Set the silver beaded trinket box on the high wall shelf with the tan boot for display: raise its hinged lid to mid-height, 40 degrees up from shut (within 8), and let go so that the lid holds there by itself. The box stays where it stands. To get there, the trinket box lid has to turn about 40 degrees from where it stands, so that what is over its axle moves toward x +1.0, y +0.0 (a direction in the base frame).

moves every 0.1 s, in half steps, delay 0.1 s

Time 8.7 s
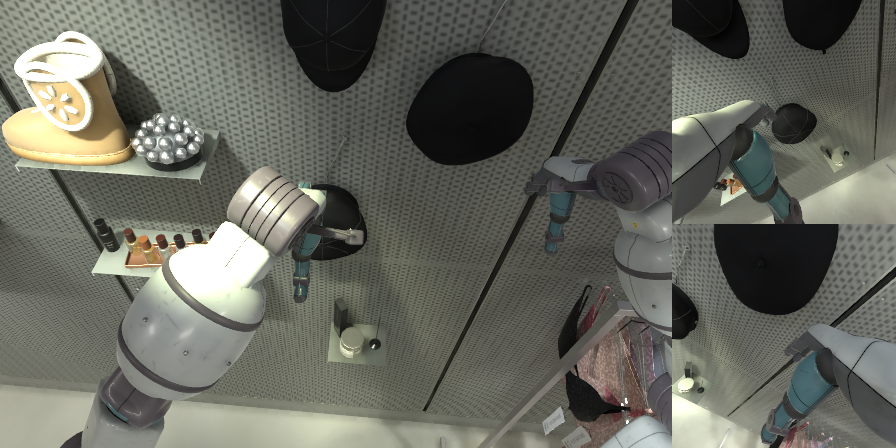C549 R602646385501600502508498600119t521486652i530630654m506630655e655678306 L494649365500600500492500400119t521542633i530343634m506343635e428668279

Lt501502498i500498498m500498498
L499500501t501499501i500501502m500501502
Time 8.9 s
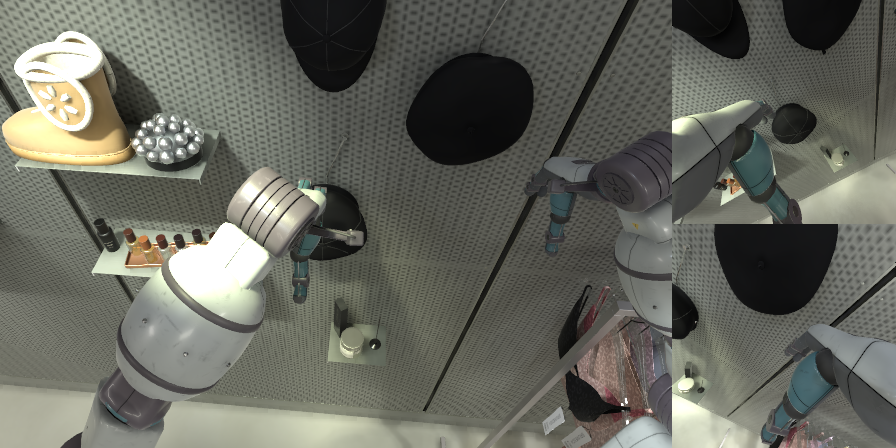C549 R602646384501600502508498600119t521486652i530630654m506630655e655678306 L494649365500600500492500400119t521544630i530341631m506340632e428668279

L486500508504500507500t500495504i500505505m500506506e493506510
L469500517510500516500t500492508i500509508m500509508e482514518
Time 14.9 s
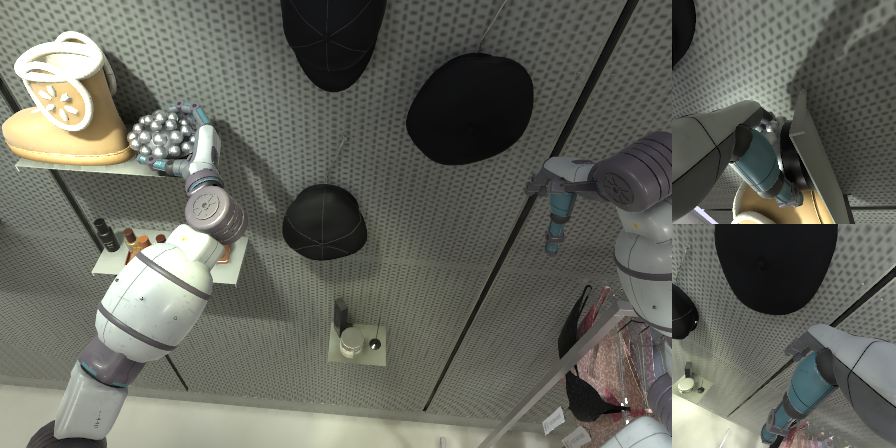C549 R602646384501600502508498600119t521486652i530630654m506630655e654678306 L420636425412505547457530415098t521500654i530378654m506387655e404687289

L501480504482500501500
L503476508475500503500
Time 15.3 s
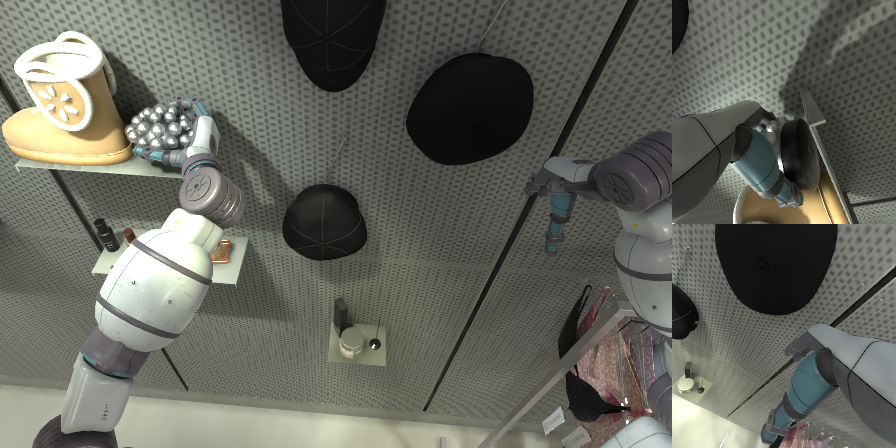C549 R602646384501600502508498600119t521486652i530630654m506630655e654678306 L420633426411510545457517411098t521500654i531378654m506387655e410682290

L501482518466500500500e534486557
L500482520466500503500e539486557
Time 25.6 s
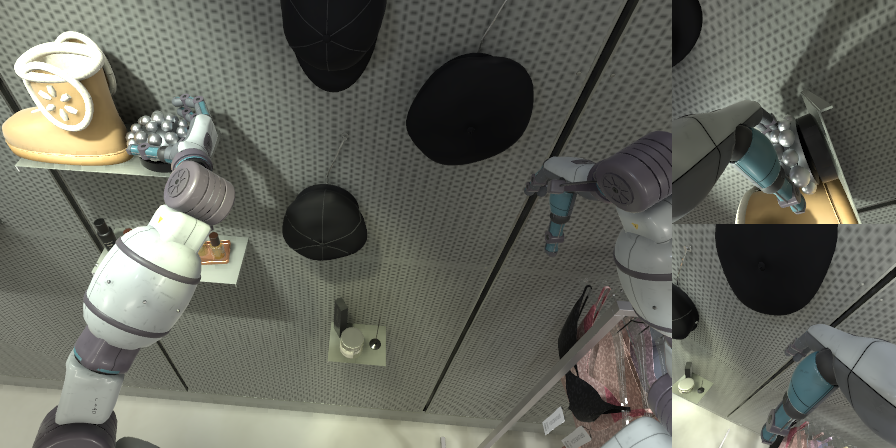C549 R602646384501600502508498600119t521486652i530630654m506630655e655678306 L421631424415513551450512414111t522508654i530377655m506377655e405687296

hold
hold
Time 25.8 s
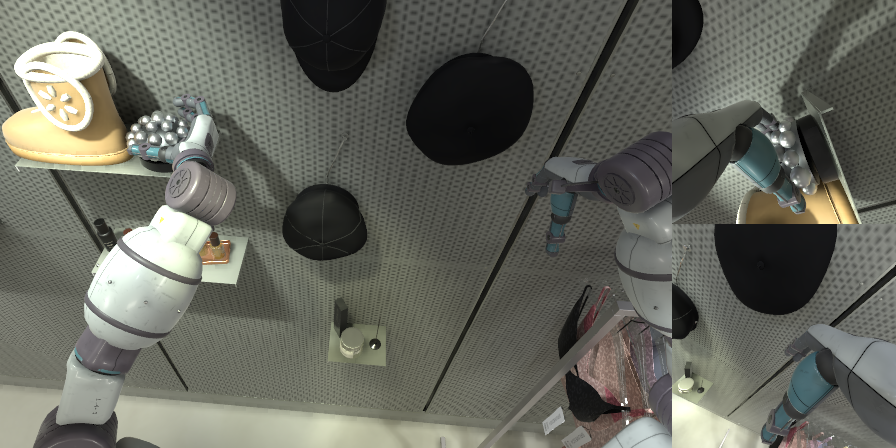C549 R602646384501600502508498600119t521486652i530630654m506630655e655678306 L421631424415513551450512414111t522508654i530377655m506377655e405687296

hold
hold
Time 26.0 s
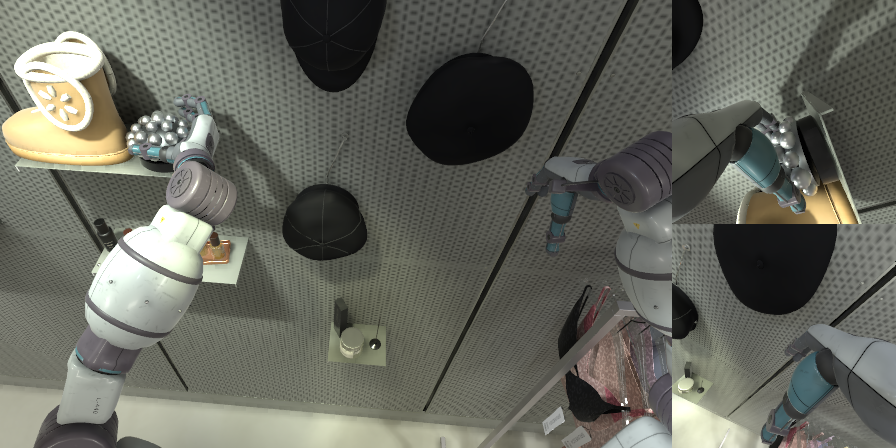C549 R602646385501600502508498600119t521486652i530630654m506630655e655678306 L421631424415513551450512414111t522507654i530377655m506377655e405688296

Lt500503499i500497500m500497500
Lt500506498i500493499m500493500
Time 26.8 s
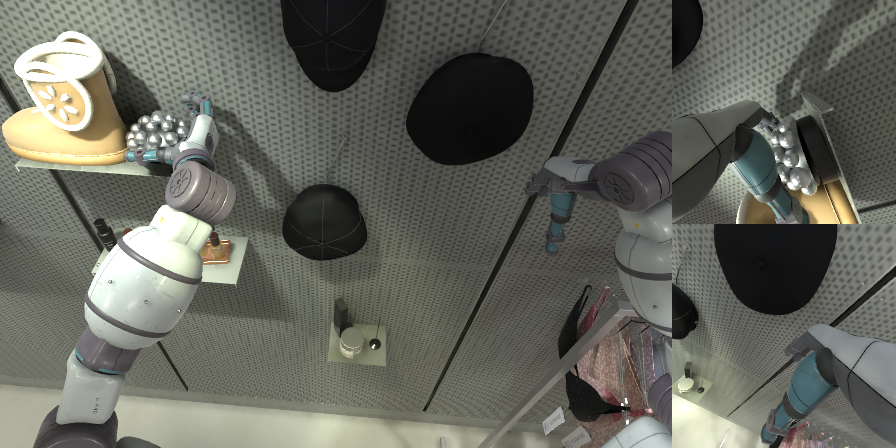C549 R602646384501600502508498600119t521486652i530630654m506630655e655678306 L421631424415513551450512414119t522524646i530362650m506360649e405687296

Lt501501500
L496506496503504500500
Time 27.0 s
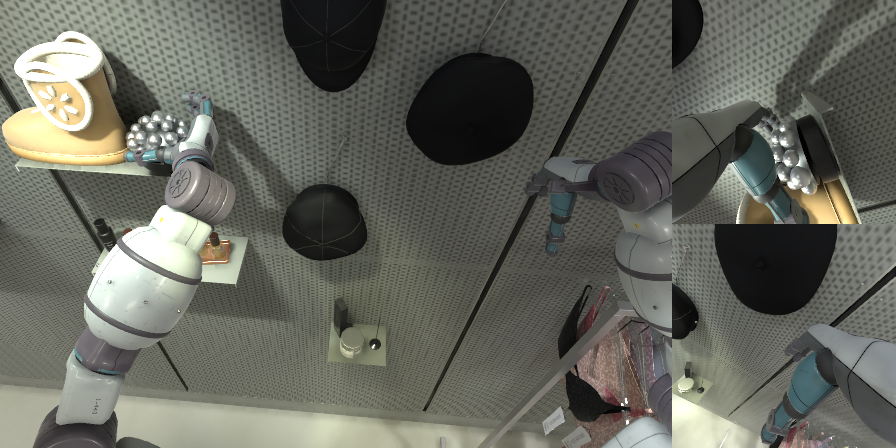C549 R602646384501600502508498600119t521486652i530630654m506630655e655678306 L421631424415513551450512414119t522524646i530360647m506359648e405687296

L490510493507506499500t499500500
L484514493510508499500t499500500
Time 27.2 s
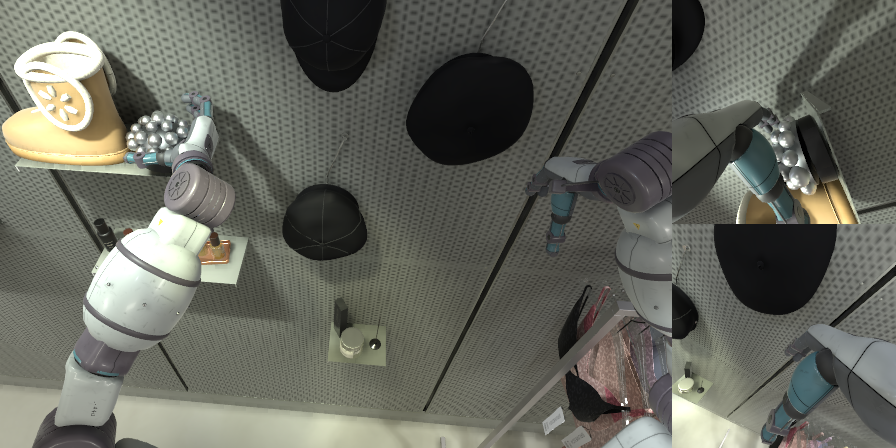C549 R602646384501600502508498600119t521486652i530630654m506630655e655678306 L421631424416512553449513415119t523525646i530360648m506359648e404688295

L486514494510508499500t499499500i500501500m500501500
L489514497510508499500
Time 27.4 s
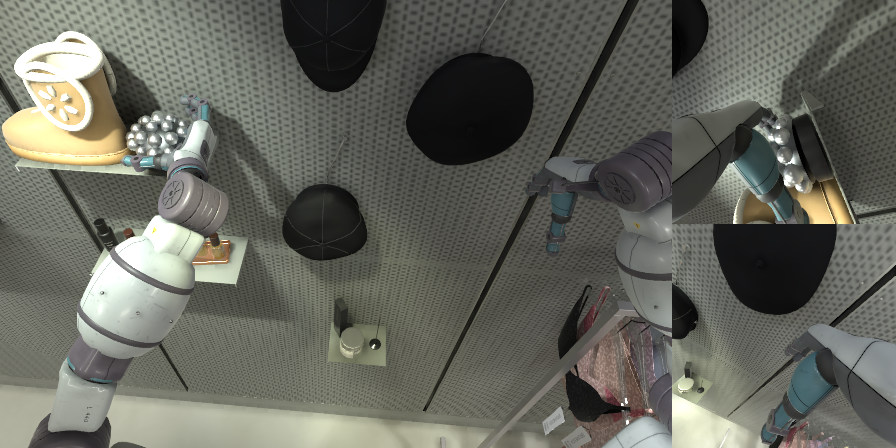C549 R602646384501600502508498600119t521486652i530630654m506630655e655678306 L420633423417510555447516417119t521525646i530360648m506359648e401691294

L493512501507508499500t500498501i500502501m500502501
L496512504507510499500t500496503i500504503m500504503
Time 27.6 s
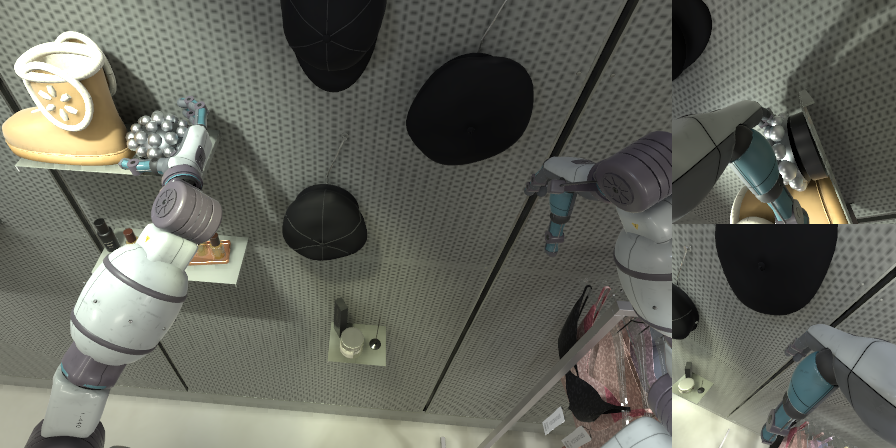C549 R601646384501600502508498600119t521486652i530630654m506630655e655678306 L418634423419509558444520419119t521524646i530361648m506360648e398695293

L499510504508508500500t500496503m500504503
Lt500499500i500501500m500499500
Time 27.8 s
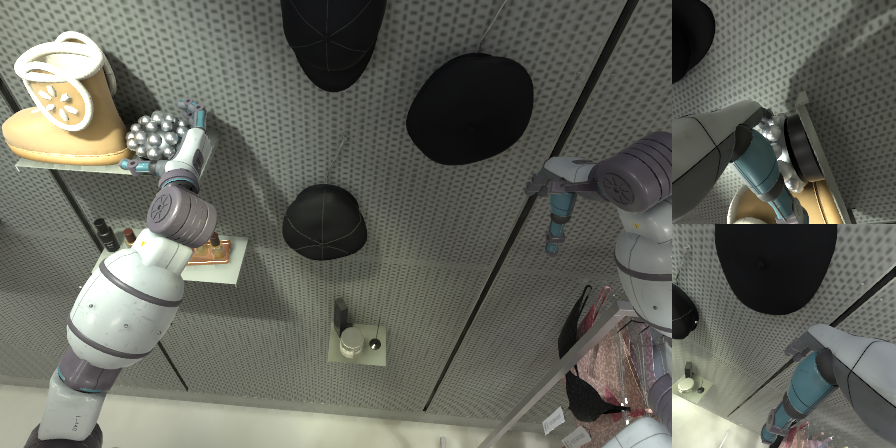C549 R602646384501600502508498600119t521486652i530630654m506630655e655678306 L418635424421508561442522422119t521522648i530363649m506362650e395697293

L499502501503502500500t500492502i500505502m500503501
Lt500499501i500501501m500501501
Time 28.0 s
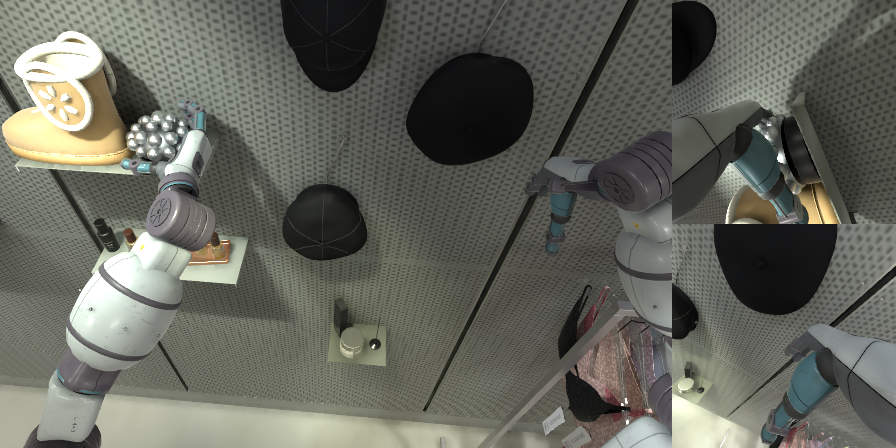C549 R602646385501600502508498600119t521486652i530630654m506630655e655678306 L418636424422506562441523423119t521520648i530364650m506362650e394699293

Lt500496503i500504503m500506503
Lt500495503i500498499m500507503
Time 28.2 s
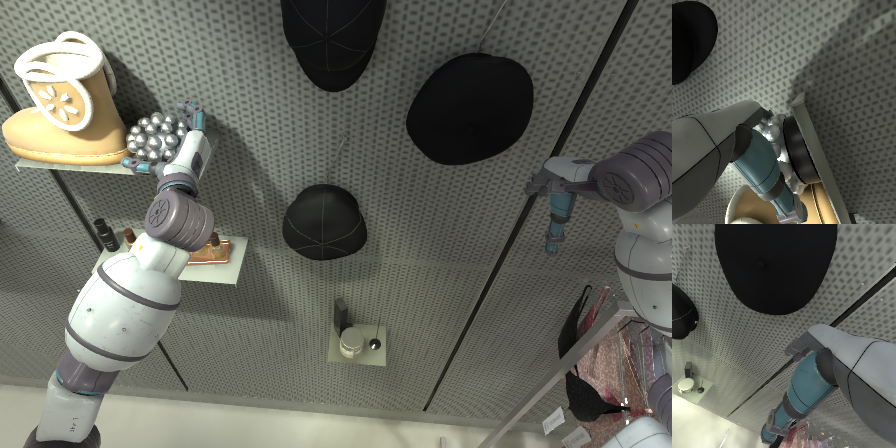C549 R602646384501600502508498600119t521486652i530630654m506630655e655678306 L418636424422506562440524423119t521518649i530366651m506364652e393700293

Lt500491503m500510502
Lt500489502m500511501
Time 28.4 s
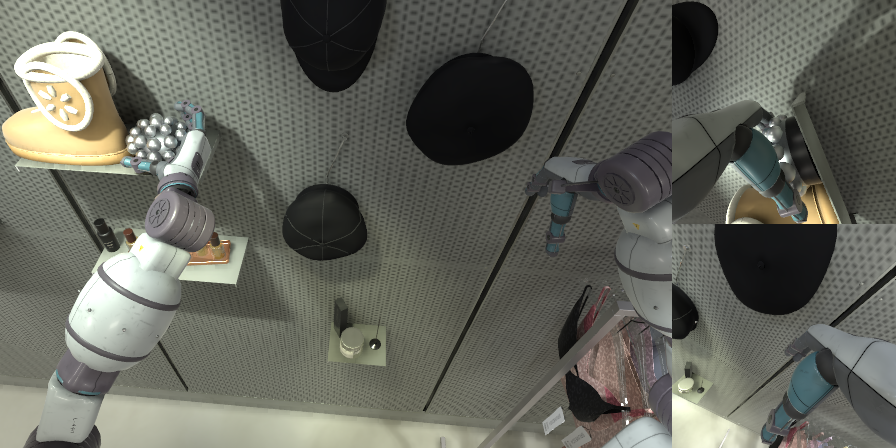C549 R602646384501600502508498600119t521486652i530630654m506630655e655678306 L418636424422506562440524423119t521515651i530366651m506369654e393700293

Lt500491501m500510500
hold
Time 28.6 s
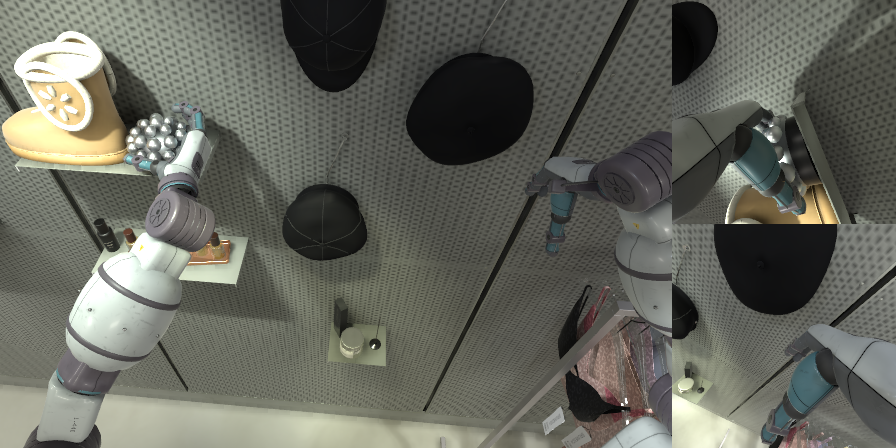C549 R602646384501600502508498600119t521486652i530630654m506630655e655678306 L418636424422506562440523423117t521508653i530364650m506376654e393700293

Lt500510498m500506501
Lt500495501i500502501m500501501
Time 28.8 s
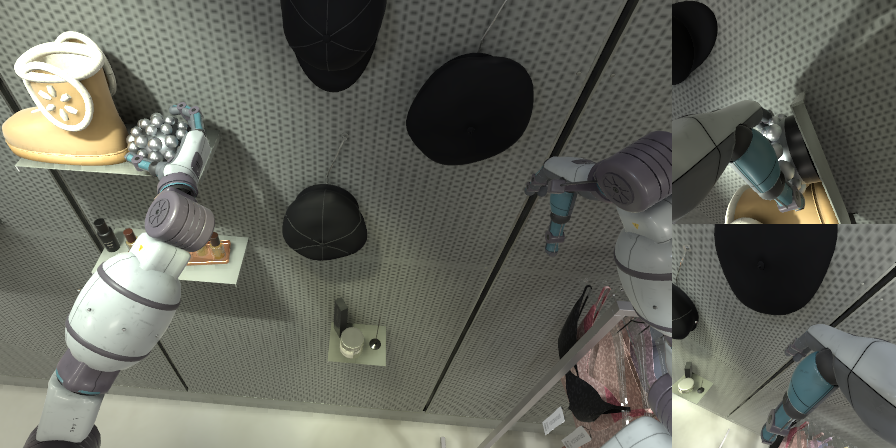C549 R602646384501600502508498600119t521486652i530630654m506630655e655678306 L418636424422506562440523423113t521505653i530364650m506381654e393700293

Lt500484502i500508503m500504500
Lt501471502i499514504m500506499
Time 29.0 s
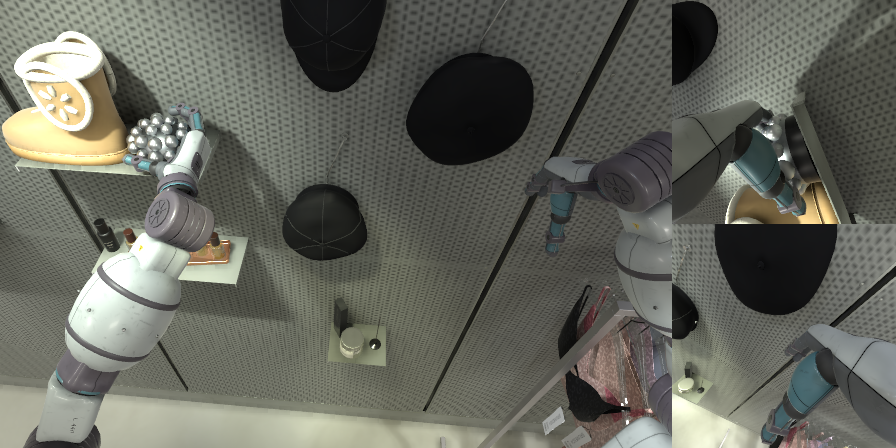C549 R602646384501600502508498600119t521486652i530630654m506630655e655678306 L418636424422506562440524423113t521507653i530365651m506382655e393700293

Lt500503500i500499500m500502500
Lt502496501i500504502m500501501
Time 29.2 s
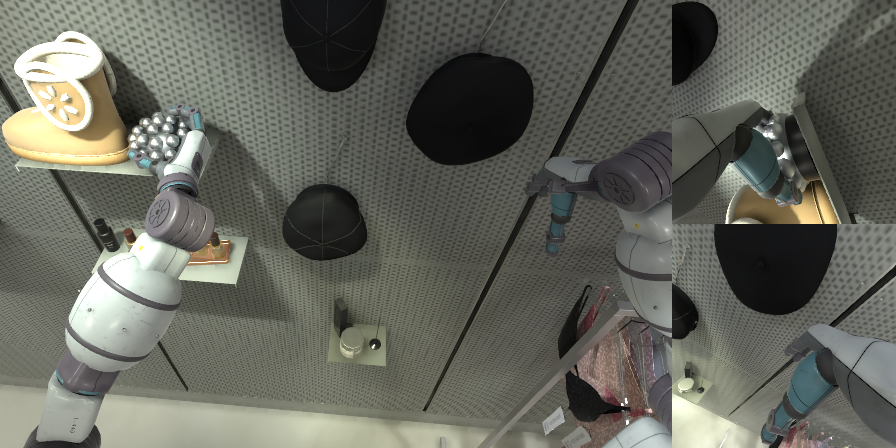C549 R602646384501600502508498600119t521486652i530630654m506630655e655678306 L418636424422506562440523423100t519498654i530368652m506386654e393700293

Lt504486501i499511503m500504500
Lt503475501i499517504m500507500
Lt503476501
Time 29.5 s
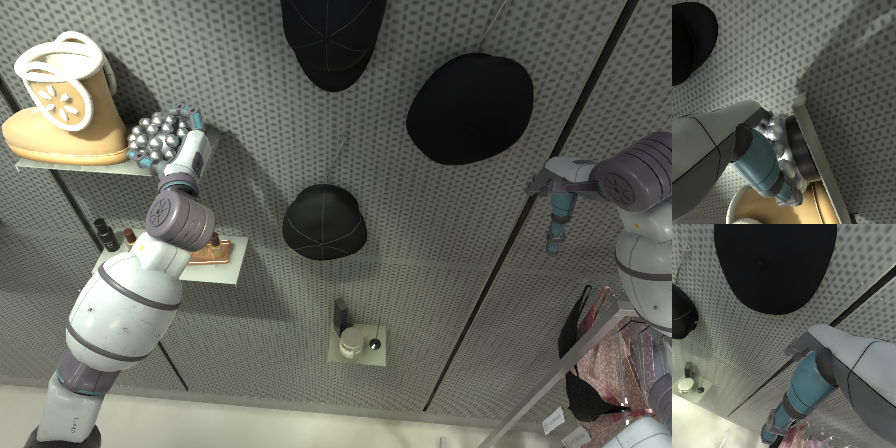C549 R602646384501600502508498600119t521486652i530630654m506630655e655678306 L418635424422506562440523423101t520499654i530369652m506387655e393700293

Lt504476500i500514504m500507500
hold
Lt506477500
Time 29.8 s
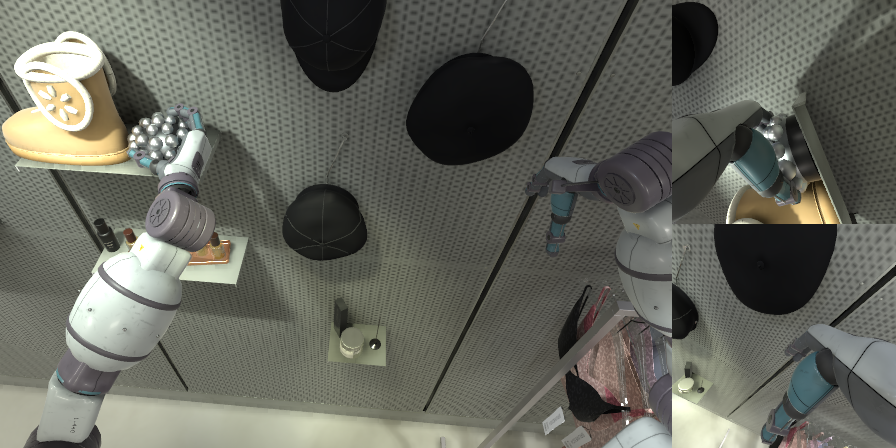C549 R602646384501600502508498600119t521486652i530630654m506630655e655678306 L418635424422506562440523423097t518497654i530370653m505389655e394700293

Li499515503
Lt503489501i499508502m500502500
Lt500500501i500499500m500499500
Lt500501500
Li500499499m500499500
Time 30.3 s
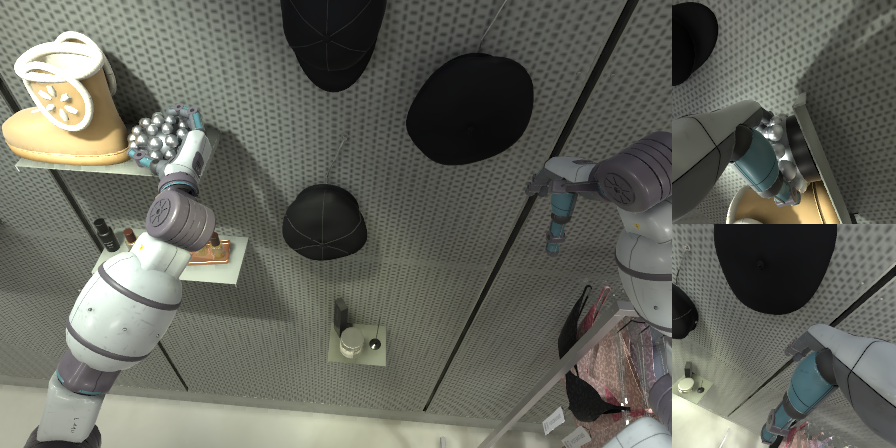C549 R602646384501600502508498600119t521486652i530630654m506630655e655678306 L419635424422506562440523423100t517498654i530369652m505388655e394700293

Lt501500500i500500499m500499500
Lm500498500
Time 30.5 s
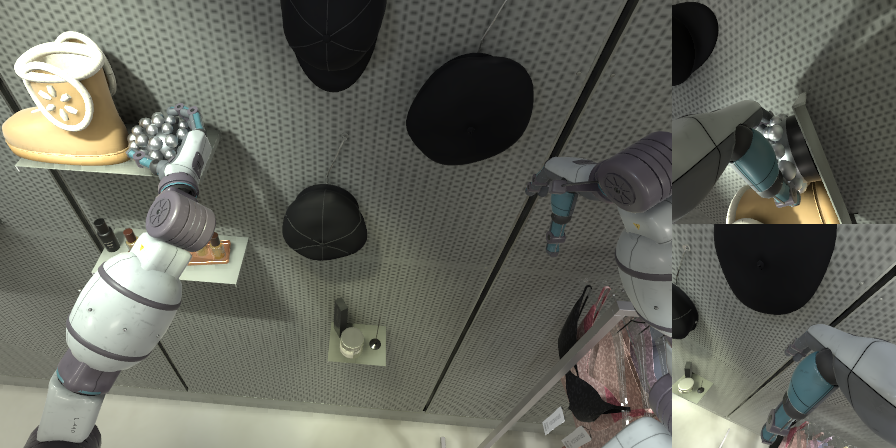C549 R602646384501600502508498600119t521486652i530630654m506630655e655678306 L418635424422506562440523423101t517499654i530368652m505387655e394700293

Lt501505500i500495497m500494500
Lt503514498i500488493m501486499
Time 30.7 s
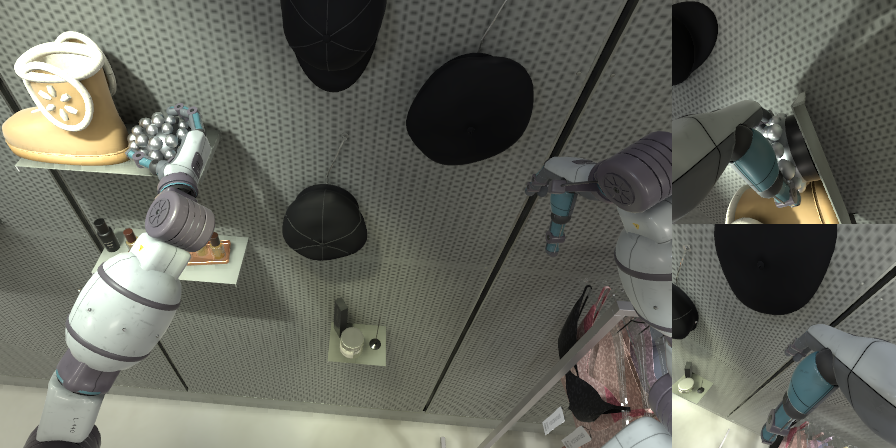C549 R602646384501600502508498600119t521486652i530630654m506630655e655678306 L418636424422506562440523423102t517500654i530368651m505386655e393700293

Lt504519496i500485491m501482499
Lt503516494i500486490m501481495
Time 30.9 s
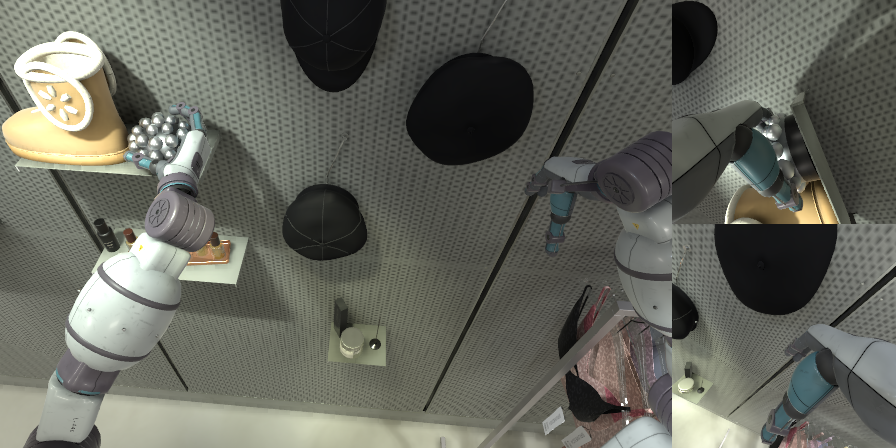C549 R602646384501600502508498600119t521486652i530630654m506630655e655678306 L418636424422506562440523423119t519509653i530360647m505377655e393700293

Lt501512494i500491493m500487495
Lt500507496i500496497
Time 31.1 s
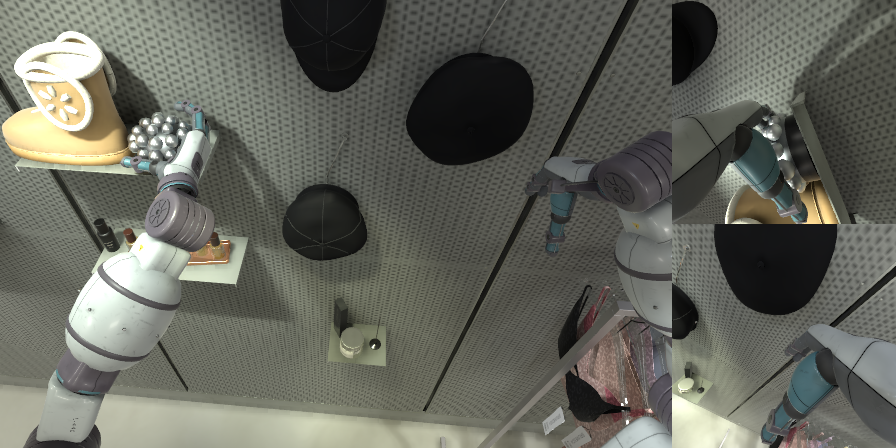C549 R602646384501600502508498600119t521486652i530630654m506630655e655678306 L418636424422506562440523423119t521518650i530352640m506365652e393700293

Lt500503498i500499500
Lt502500500i500501502
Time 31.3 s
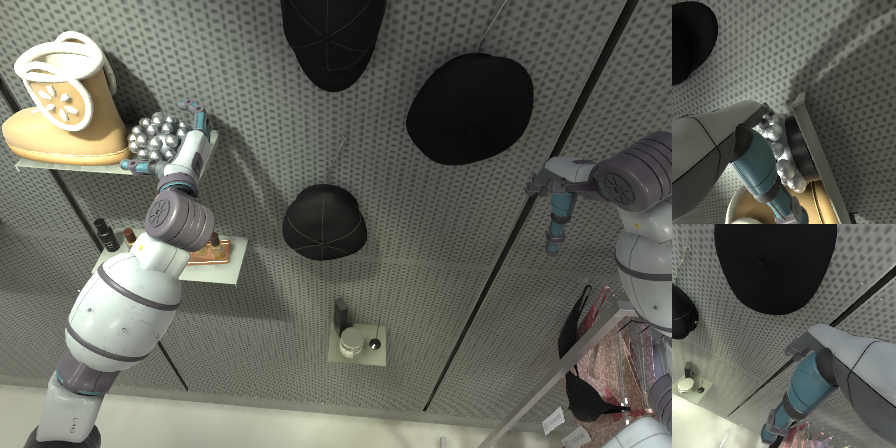C549 R602646384501600502508498600119t521486652i530630654m506630655e655678306 L418636424422506562440524423119t521523647i530349639m506361650e393700293

Lt501499500i500502502
Li500503502
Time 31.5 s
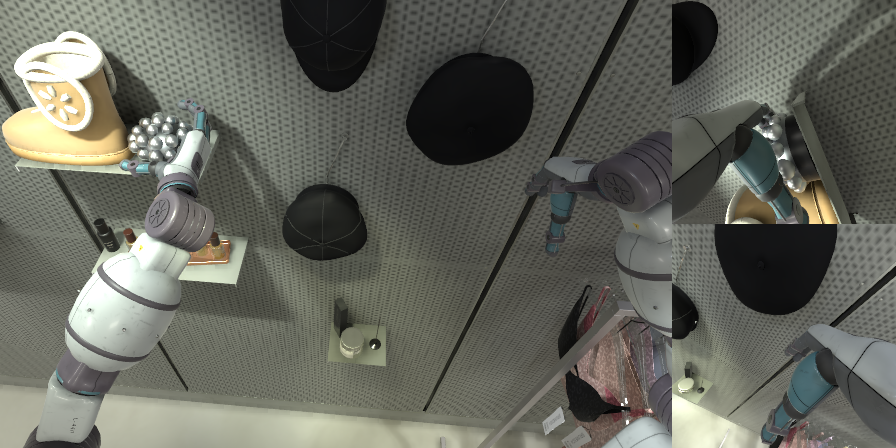C549 R602646384501600502508498600119t521486652i530630654m506630655e655678306 L418636424422506562440523423119t522523647i530350640m506361649e393700293

Lt499500500i500503502
Li500503503
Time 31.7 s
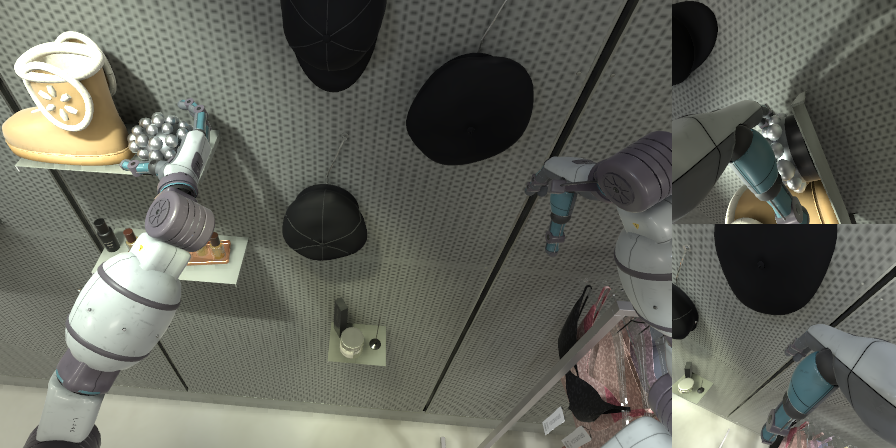C549 R602646384501600502508498600119t521486652i530630654m506630655e655678306 L418636424422506562440523423119t522522647i530351641m506361649e393700293

Li500503503
Li500503502
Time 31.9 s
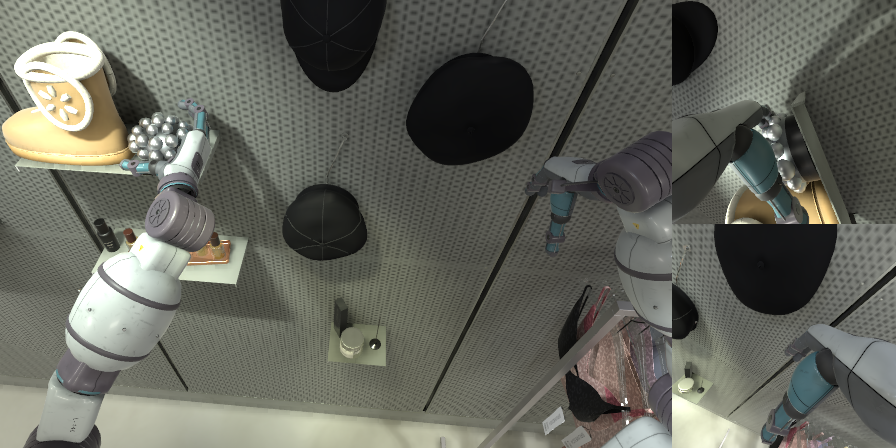C549 R602646384501600502508498600119t521486652i530630654m506630655e655678306 L418636424422506562440523423119t521523647i530353643m506361649e393700293

Li500503502
Li500503502
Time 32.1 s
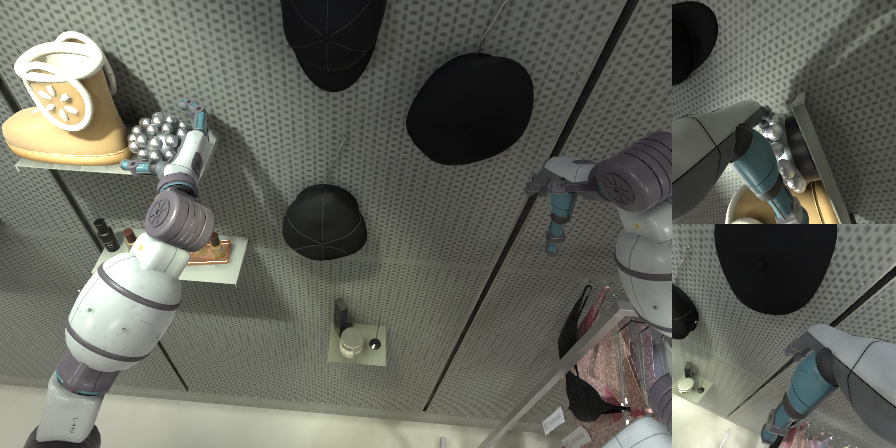C549 R602646384501600502508498600119t521486652i530630654m506630655e655678306 L418636424422506562440523423119t521523647i530355644m506361649e393700293

Li500503502
Li500503502
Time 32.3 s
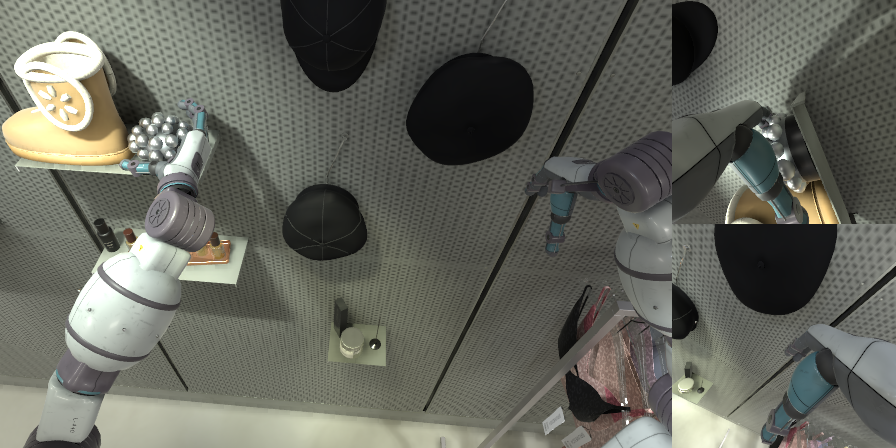C549 R602646384501600502508498600119t521486652i530630654m506630655e655678306 L418636424422506562440523423119t521523647i530357645m506361649e393700293

L499502499501500499500i500503502
L497504497504500499500i500503502
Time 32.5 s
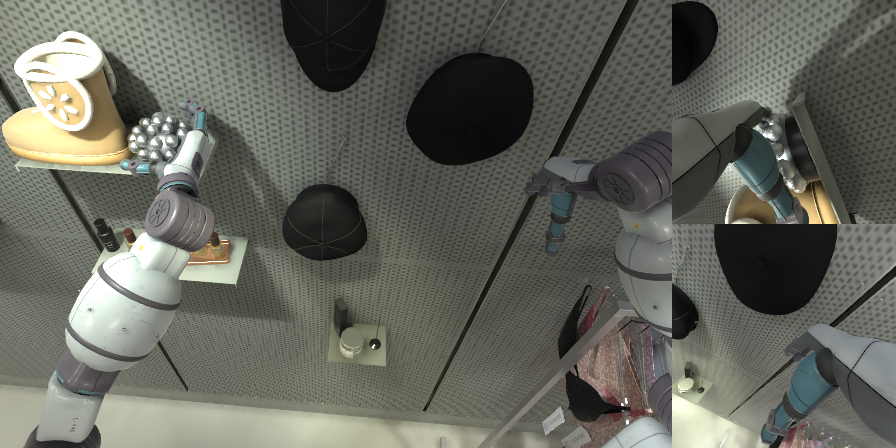C549 R602646384501600502508498600119t521486652i530630654m506630655e655678306 L418636424422506562440524423119t521523647i530359647m506361649e393700293

L496504496507500499500e489518503
L496504499507500499500
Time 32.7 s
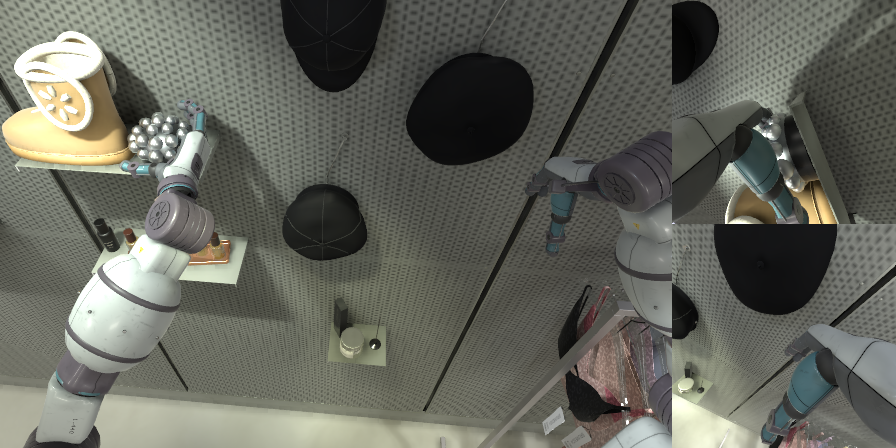C549 R602646384501600502508498600119t521486652i530630654m506630655e655678306 L418636423422506562441525424119t521523647i530360648m506361649e393701293

L499506501507500496500t500496502i500503502m500504502
L501502504508500497500t500498501i500501500m500501500
